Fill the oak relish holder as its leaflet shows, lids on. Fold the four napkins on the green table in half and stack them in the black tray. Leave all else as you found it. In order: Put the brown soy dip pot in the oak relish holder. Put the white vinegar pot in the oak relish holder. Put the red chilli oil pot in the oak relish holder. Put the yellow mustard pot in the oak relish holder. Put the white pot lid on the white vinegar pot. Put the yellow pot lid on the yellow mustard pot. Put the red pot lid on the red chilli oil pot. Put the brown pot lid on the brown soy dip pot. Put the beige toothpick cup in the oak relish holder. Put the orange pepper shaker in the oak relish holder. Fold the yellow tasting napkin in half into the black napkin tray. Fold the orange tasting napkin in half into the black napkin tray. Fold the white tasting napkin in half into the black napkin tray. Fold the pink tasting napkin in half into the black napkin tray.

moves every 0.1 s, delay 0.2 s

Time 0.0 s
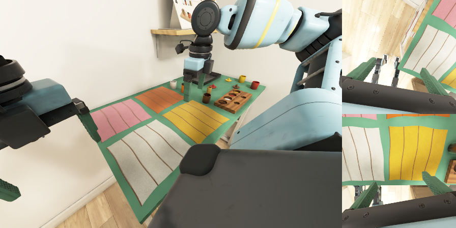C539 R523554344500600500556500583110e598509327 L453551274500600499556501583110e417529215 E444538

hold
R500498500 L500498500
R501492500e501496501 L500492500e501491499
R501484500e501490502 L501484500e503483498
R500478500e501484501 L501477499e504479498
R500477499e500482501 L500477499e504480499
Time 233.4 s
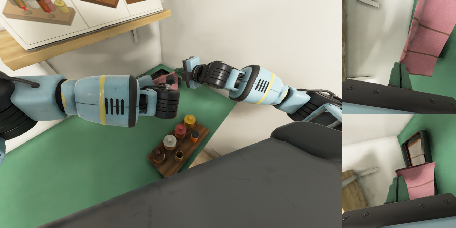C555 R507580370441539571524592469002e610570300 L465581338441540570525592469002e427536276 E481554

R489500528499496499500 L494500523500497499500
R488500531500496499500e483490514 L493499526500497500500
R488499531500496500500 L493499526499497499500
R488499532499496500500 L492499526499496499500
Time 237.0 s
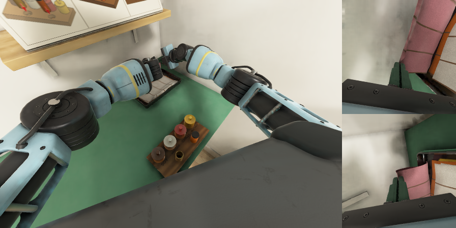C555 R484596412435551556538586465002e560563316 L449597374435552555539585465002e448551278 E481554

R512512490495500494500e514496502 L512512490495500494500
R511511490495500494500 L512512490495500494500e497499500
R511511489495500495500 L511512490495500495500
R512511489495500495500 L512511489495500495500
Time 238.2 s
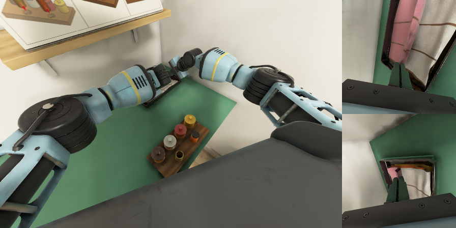C555 R500610398450575543557566450002e578561315 L465612359450576542557565450002e445555277 E481554

R508505493498500498500 L507506493498500498500
R504503496499500499500 L505503496499500498500
R502501498499500499500 L502501498499500499500
hold
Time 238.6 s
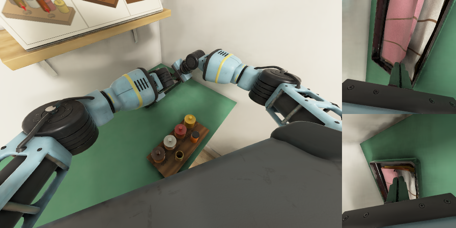C555 R504613395453578541558562448002e581562315 L469614356454579540560561448002e445556277 E481554

hold
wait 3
R499500500
hold
hold
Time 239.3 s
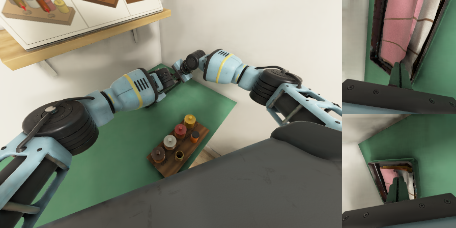C555 R504613394453579540559562448002e581561315 L469614356454579539560561448002e445556277 E481554

hold
R501500499501500501500 L501500499501500501500
R502501498e507498498 L502501498
R503501497501500502500 L503501498501500502500
R503500497502500502500 L503501497502500502500
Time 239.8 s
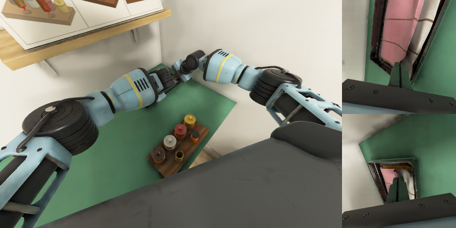C555 R504613394452578541558563449002e582561314 L470615355453579540559562448002e445556277 E481554

R504501497501500502500 L503501497502500502500
R503500498501500502500 L502500498
L502500499500500501500
hold
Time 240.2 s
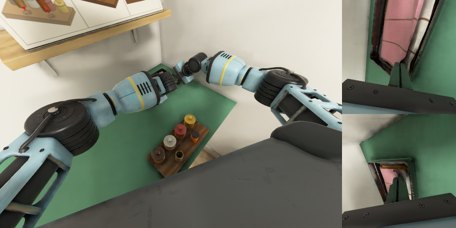C555 R506613393450576542556565450002e586562314 L471615354451576542557565450002e445557277 E481554

hold
L499500500
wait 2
R500498500500500500514 L500498500500500500514
R500496500500500500511 L500496500500500500511
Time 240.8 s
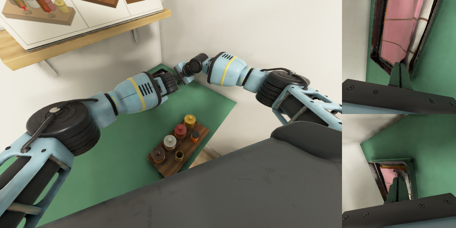C555 R506613393450575543556566450002e586562313 L471615354450576542557565450002e446557277 E481554

R502494499 L502494498
R504493497 L504493496e498493501
R505491495 L505491496
R505489495 L504489496
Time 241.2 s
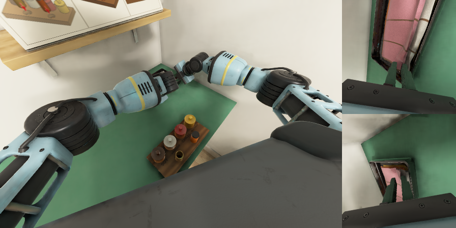C555 R507611392450575543556566450013e588561313 L472612353450576542557565450013e445555277 E481554

R503487497 L503487497
R500487499 L502486499
R498487502 L499487501
R496487504 L496488503
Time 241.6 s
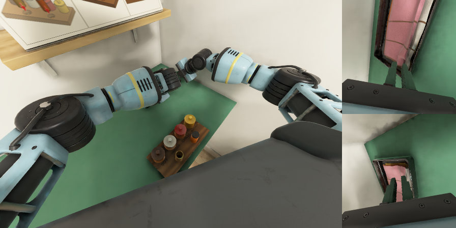C555 R508606391450575543556566450013e590559313 L473608352450576542557565450013e444552278 E481554

R497492503 L497492503
hold
R500500500
hold
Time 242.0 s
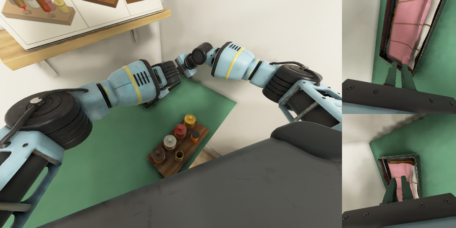C555 R507602392450575543556566450013e589557314 L472603353450576542557565450013e444550278 E481554

R499500500500500500503 L499501500500500500503
R497501500500500499500 L498502502500500499500
R494503500499500498494 L496503504499500498494
R490504500498500497500 L493505505498501497500
R489505501498500497495 L491507506497501496497
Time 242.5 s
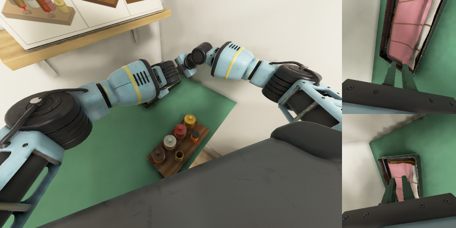C555 R505603392451576542557565450014e587557314 L471604354451577541558564449010e443551278 E481554

R486506501497501496497e480495505 L490508507496500495500
R485507502496501496497 L491508507496500495497
R485507502496500495500 L494509505496501494500
R488510501496500494500 L498510502496501494500
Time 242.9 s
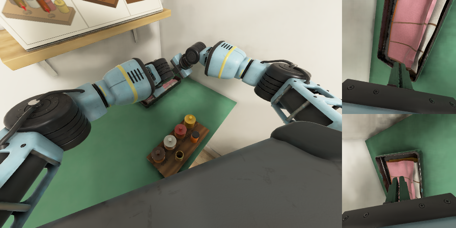C555 R500605392455580539560560447000e578556316 L468607357456582538561558446000e442552278 E481554

R493510500496501494500 L500510500495500494500
R499511499496501494500 L502510499495500494500
R502510499495500495500 L503509498495500495500
R502510499495500495500 L504507497495500495500
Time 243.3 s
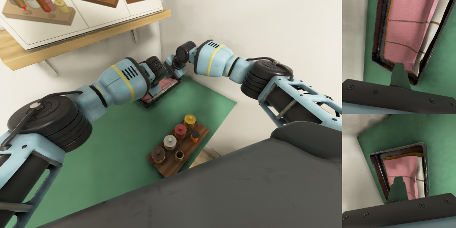C555 R496609392462586534564551443000e569556317 L467612357464588532566548442000e442554277 E481554

R503508497495500494500 L504506496495500494500
R505506495495500494500 L504505496495500494500
R505504495495500494500 L504505496495500494500
R506505496495500494500 L505504496496500495500
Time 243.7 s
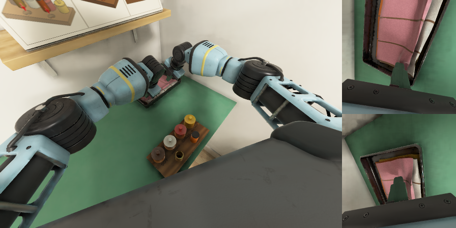C555 R498613391470592526568540439000e563556317 L469615356473593524570536438000e444555277 E481554

R504504497496500495500 L504504497496500495500
R504504497497500496500 L503504497496500496500
R503503497497500497500 L503504498497500497500
R502503498498500498500 L502504498498500498500
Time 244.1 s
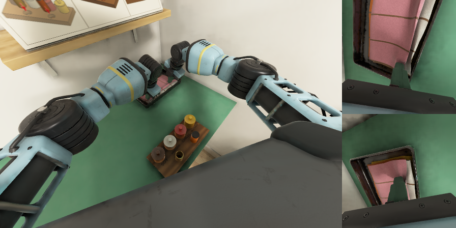C555 R500615389477595520571530437000e559555317 L470617354480596518572527436000e445556277 E481554

R501503499 L501504499
R501503499 L500503499
R501502500 L501501500
hold
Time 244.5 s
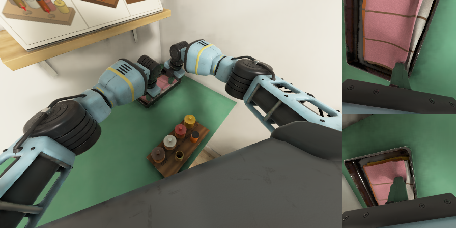C555 R500616389479596518572528436000e558556317 L471618354482597516573524436000e445557277 E481554

hold
hold
R500498500 L500497500
R500494500 L500494500501500500500
R500490500501500501500 L499490500502500501500
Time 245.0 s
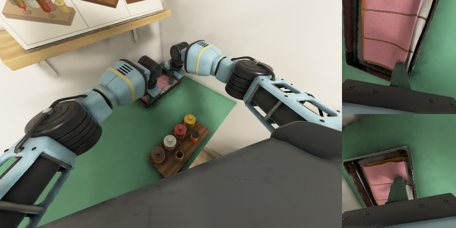C555 R501617389479596518572528436000e558556317 L471618354482597516573524436000e446557277 E481554

R500487500502500503509 L499487500502500503509
R500484500504500505500 L499485499504500505500e493491502
R501483500506500506514 L500485498506500506511e490491502
R502482499507500508500 L499483497507500508500e490491501
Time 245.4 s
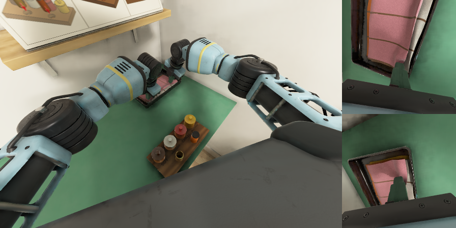C555 R501611389475594522570533437008e564554318 L471613354477595520571530437008e442554277 E481554

R502480498508500509509e533495499 L499482497508500510510e492490500
R504481496508501509500 L499481496508500510500
R506482493508501509510 L500482494508501510509
R509485489508502509500 L500483491509502509500
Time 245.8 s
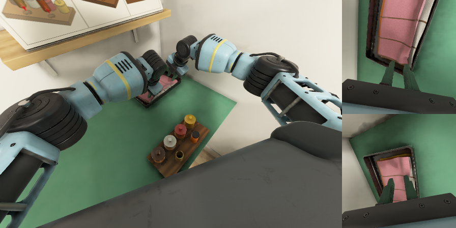C555 R501603388466588532566547441027e578552317 L470606352466589530567545441026e438550278 E481554

R510486486508503509509 L501485488509503509510
R510486485509503509500 L501485487509504509500
R510486485509503509509 L500485487509503509510
R510487485508503509500 L501484487509503509500
